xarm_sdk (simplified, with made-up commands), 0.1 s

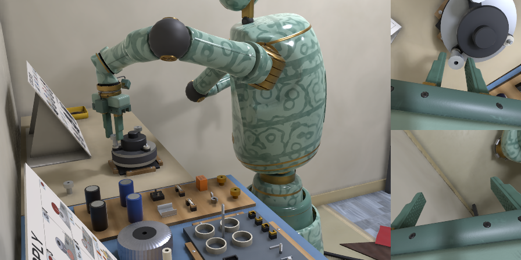R 34 -523 752, -2 -1 -100, 0 100 -1, 110. L 521 219 926, -1 0 -100, -81 59 1, 33. Base. Camera 267 1376 1328, 1 -95 -32, -100 0 -3
right.set_servo_cartesian([34.5, -523.2, 752.1, -179.3, -1.0, -179.9])
right.set_gripper_position(850)
left.set_servo_cartesian([520.7, 219.2, 926.2, 179.7, -0.2, -126.3])
left.set_gripper_position(252)
base.move(0.0, 0.0, 0.0)

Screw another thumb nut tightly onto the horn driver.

left.set_servo_cartesian([520.2, 219.2, 926.7, 179.7, -0.2, -115.3])
base.move(-0.2, 0.1, 0.0)
